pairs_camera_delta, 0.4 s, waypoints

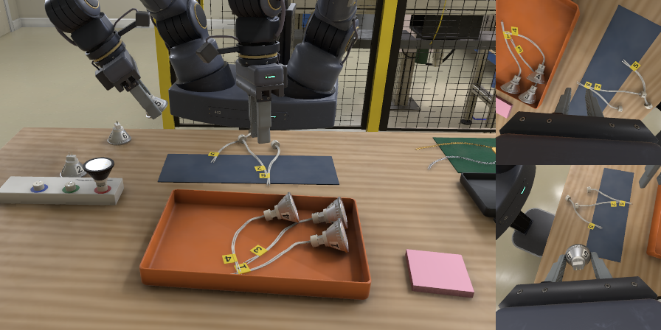R -186 -114 933, 50 69 52, 28 44 -85, 48. L 21 -55 824, 4 93 37, -30 -34 89, 27. Camera 450, 0 -88 -48

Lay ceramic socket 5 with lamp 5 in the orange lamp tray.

R: position x=+55 y=-57 z=+41 rotation rx=+8.2 ry=+13.6 rz=-20.9 grip=-10 | L: position x=-9 y=-53 z=+109 rotation rx=+3.5 ry=-24.4 rz=-9.4 grip=+3
